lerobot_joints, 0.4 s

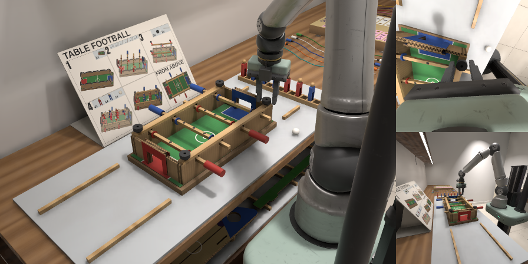R joints 56 14 23 120 -7 47 -138, 371 -242 119, 0 0 -100, -95 -32 0, 34. Torso joints 430. Base. Camera -189 637 715, 57 -59 -57, -74 -67 -4
{"j1.pos": 56.4, "j2.pos": 14.0, "j3.pos": 22.6, "j4.pos": 120.4, "j5.pos": -7.1, "j6.pos": 47.0, "j7.pos": -138.2, "grip.pos": 31, "t1.pos": 430.2, "forward.pos": 0.0, "left.pos": 0.0, "turn_left.pos": 0.0}

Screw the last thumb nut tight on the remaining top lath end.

{"j1.pos": 60.7, "j2.pos": 14.4, "j3.pos": 27.7, "j4.pos": 120.5, "j5.pos": -9.0, "j6.pos": 46.9, "j7.pos": -149.7, "grip.pos": 20, "t1.pos": 430.2, "forward.pos": 0.0, "left.pos": -0.1, "turn_left.pos": 0.0}
